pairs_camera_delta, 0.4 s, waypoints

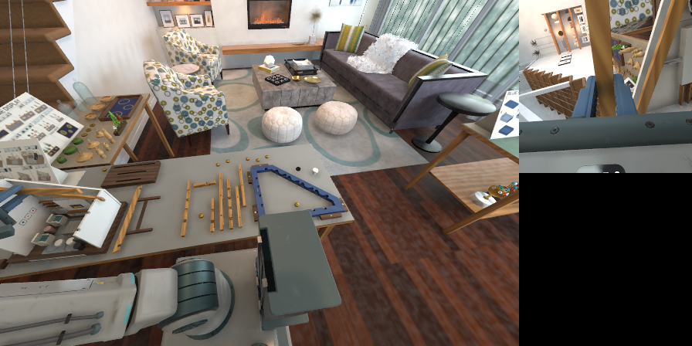R -751 60 541, -11 -59 80, -9 81 59, 19. Base. Head -97 49. Camera 741, 0 -66 -75

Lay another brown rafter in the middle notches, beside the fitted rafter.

position x=-28 y=+48 z=+35 rotation rx=+10.3 ry=-11.1 rz=+11.9 grip=-19 | base forward=+0 left=+0 turn_left=+0.0 | head pan=+0.1 tilt=+0.0
